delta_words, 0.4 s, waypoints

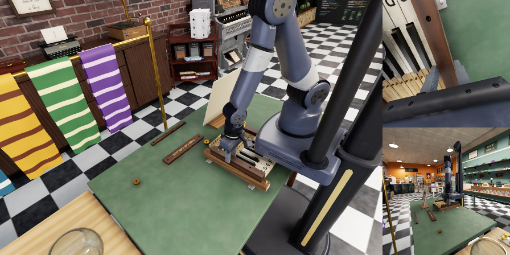R 127 635 599, 0 100 0, -68 0 -74, 35. Base. Camera 712, -4 61 79, 100 6 0

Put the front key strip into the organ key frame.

R left 17 up 60 away 13 cw 15 close 5 B500500500
